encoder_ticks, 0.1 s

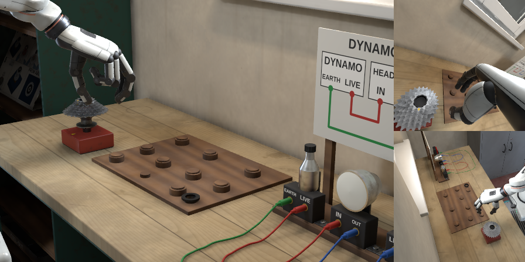R joints -37 -18 123 -56 61 60, 484 198 160, 10 6 -99, 95 -31 7, 55, tips 22 28 177, 34 104 178, 9 105 178, -14 57 94, -30 55 85. Torso joints 361. Camera 16 -1311 581, 41 86 -31, 90 -43 -1
1623,1845,3452,1409,2739,2726,55,22,28,177,34,104,178,9,105,178,-14,57,94,-30,55,85,361

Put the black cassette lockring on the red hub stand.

1716,1783,3526,1439,2619,2682,55,22,28,177,34,104,178,9,105,178,-14,58,93,-30,55,85,361
